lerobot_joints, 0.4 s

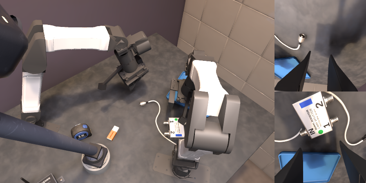R joints 7 -16 127 60 84 2, 247 -255 80, 14 13 -98, -11 99 12, 75. L joints 53 22 83 58 92 12, 299 -25 98, 21 -21 -95, 66 75 -2, 38. Camera -240 -221 783, 60 17 -78, 28 -96 0
{"right_j1.pos": 7.4, "right_j2.pos": -15.9, "right_j3.pos": 127.0, "right_j4.pos": 60.1, "right_j5.pos": 83.5, "right_j6.pos": 2.1, "right_grip.pos": 100, "left_j1.pos": 53.4, "left_j2.pos": 22.3, "left_j3.pos": 82.5, "left_j4.pos": 58.0, "left_j5.pos": 92.5, "left_j6.pos": 11.5, "left_grip.pos": 51}

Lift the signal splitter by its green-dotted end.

{"right_j1.pos": 16.7, "right_j2.pos": -18.8, "right_j3.pos": 131.0, "right_j4.pos": 55.6, "right_j5.pos": 90.2, "right_j6.pos": 0.7, "right_grip.pos": 100, "left_j1.pos": 53.4, "left_j2.pos": 22.3, "left_j3.pos": 82.5, "left_j4.pos": 58.2, "left_j5.pos": 92.5, "left_j6.pos": 11.5, "left_grip.pos": 51}
